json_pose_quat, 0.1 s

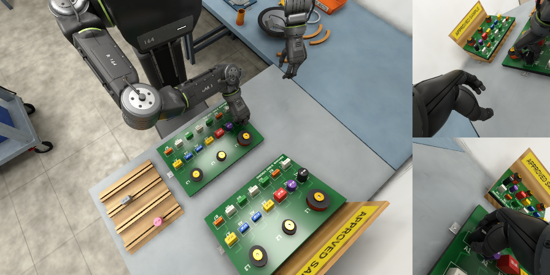R 423 131 34, 0 0 -100, 99 14 0, 23, tips 13 21 104, 20 56 105, 6 57 105, -8 36 47, -18 35 42. L 381 327 153, 0 -1 -100, -97 25 0, 39, tips 12 -14 105, 20 -65 106, 5 -65 105, -8 -33 56, -18 -32 50. Base. Camera 658 -136 702, -32 15 -94, 48 88 -2
{"right": {"position": [0.423, 0.131, 0.034], "rotation": [0.000, -0.654, -0.757, 0.002], "gripper": 0.023, "thumb": [0.013, 0.021, 0.104], "index": [0.020, 0.056, 0.105], "middle": [0.006, 0.057, 0.105], "ring": [-0.008, 0.036, 0.047], "little": [-0.018, 0.035, 0.042]}, "left": {"position": [0.381, 0.327, 0.153], "rotation": [0.002, 0.611, -0.791, 0.001], "gripper": 0.039, "thumb": [0.012, -0.014, 0.105], "index": [0.020, -0.065, 0.106], "middle": [0.005, -0.065, 0.105], "ring": [-0.008, -0.033, 0.056], "little": [-0.018, -0.032, 0.050]}, "base": [0.000, 0.000, 0.000]}

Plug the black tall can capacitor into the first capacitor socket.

{"right": {"position": [0.423, 0.130, 0.029], "gripper": 0.008, "thumb": [0.015, 0.040, 0.098], "index": [0.019, 0.045, 0.102], "middle": [0.005, 0.047, 0.101], "ring": [-0.008, 0.035, 0.047]}, "left": {"position": [0.382, 0.327, 0.153], "middle": [0.005, -0.066, 0.105]}}
